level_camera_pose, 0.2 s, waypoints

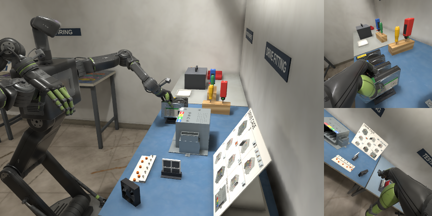R -363 296 768, 0 100 0, 98 0 -21, 96, tips 15 -12 123, 21 106 124, 4 106 125, -13 107 122, -28 104 102. L 52 556 1455, 44 89 -10, -28 4 -96, 14, tips 16 -32 124, 20 -62 126, 3 -60 125, -12 -58 122, -27 -56 109. Base. Camera 676, -1 37 93, 100 3 0
R409574442500600500598500479096t500500500i500500500m500500500r500500500l500500500 L513639614544589490472504404014t500500500i500500500m500500500r500500500l500500500 B500500500

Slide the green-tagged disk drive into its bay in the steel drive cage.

L511638612544589490472504404000t503467485i500519492m501508496r501504498l500501500
